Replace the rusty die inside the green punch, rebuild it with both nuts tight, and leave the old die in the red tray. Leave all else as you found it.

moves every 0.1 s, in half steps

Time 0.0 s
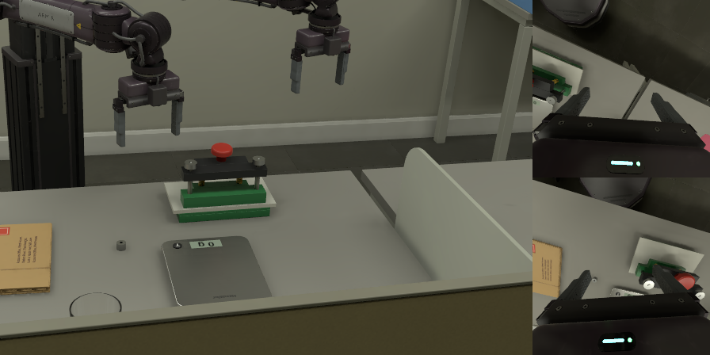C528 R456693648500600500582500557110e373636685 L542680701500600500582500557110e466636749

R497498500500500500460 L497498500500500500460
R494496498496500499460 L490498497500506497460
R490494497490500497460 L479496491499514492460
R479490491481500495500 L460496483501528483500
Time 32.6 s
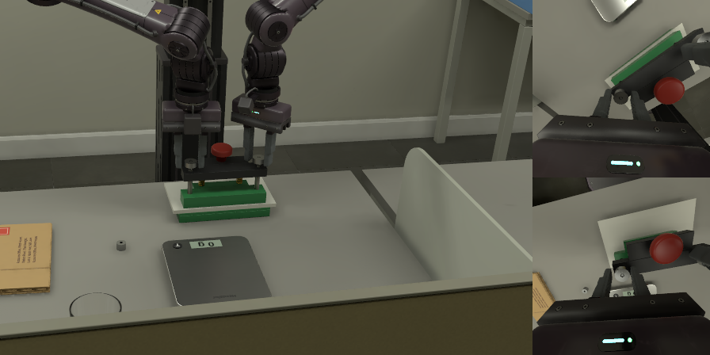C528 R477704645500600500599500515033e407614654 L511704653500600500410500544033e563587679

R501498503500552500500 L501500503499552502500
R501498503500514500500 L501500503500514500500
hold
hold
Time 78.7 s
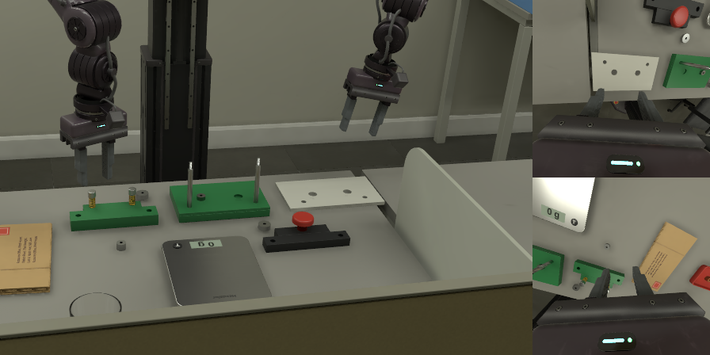C528 R439696608499600500424499435040e390584646 L566696681479598494406479474060e600583742

B500526500
B500517500
B500508500
hold
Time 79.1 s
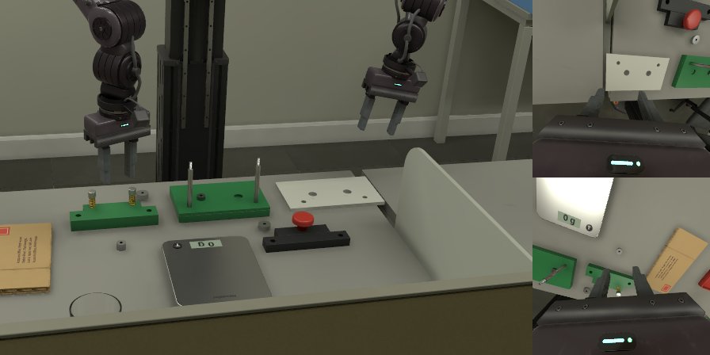C528 R447696610499600500424499435040e398584648 L574696683479598494406479474060e608583744

hold
hold
hold
hold
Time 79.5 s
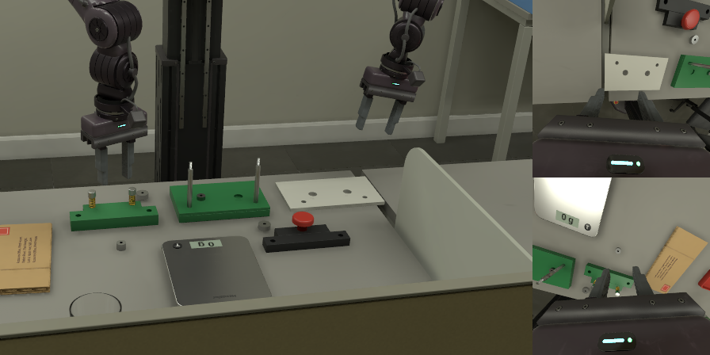C528 R446696610500600500424500435040e398584648 L573696683480598494406479474060e608583744

hold
hold
hold
hold
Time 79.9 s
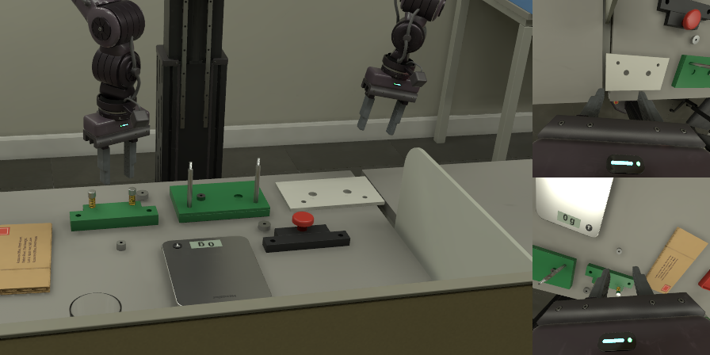C528 R447696610500600500424499435040e398584648 L573696683480598494406479474060e608583744

R501514503
R505536504
R505566504
R505592504
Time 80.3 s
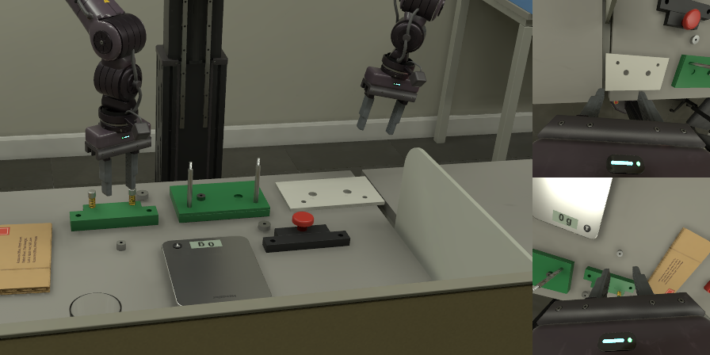C528 R448704610500600500424500435040e402588647 L573696683480598494406479474060e608583744

R501604503
R499598502
R499572502
R497544501
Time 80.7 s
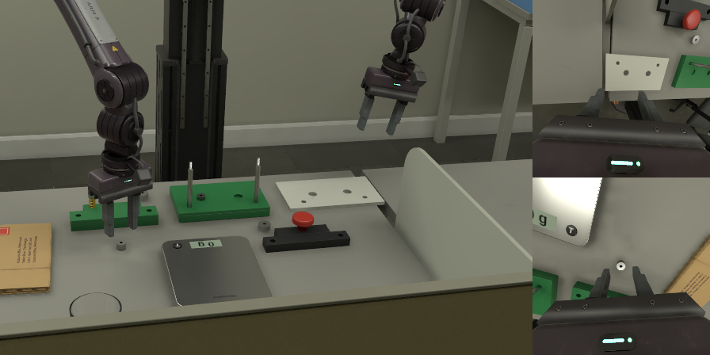C528 R448725610499600500424500435040e411602648 L573696683480598494406479474060e608583744

R497520501
hold
hold
R499506504501502498493
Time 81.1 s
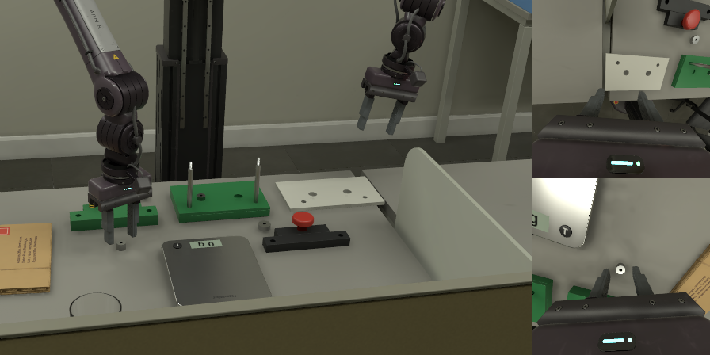C528 R448728610500600500424500435040e412604648 L573696683480598494406479474060e608583744

R499514502
R499516502500500500500
R499514502
hold
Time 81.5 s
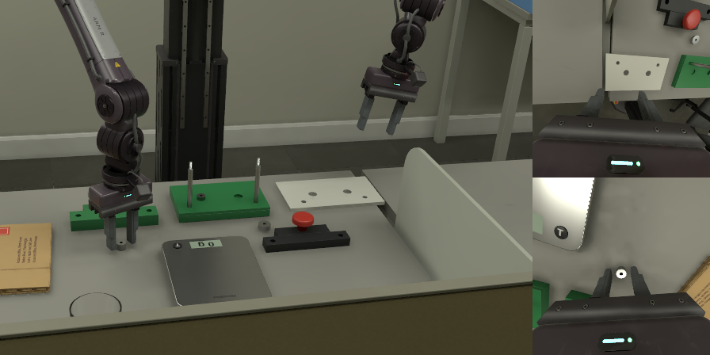C528 R448731611500600500423500436033e414606649 L573696683480598494406479474060e608583744

R497502503
R497500501500500500467
hold
hold
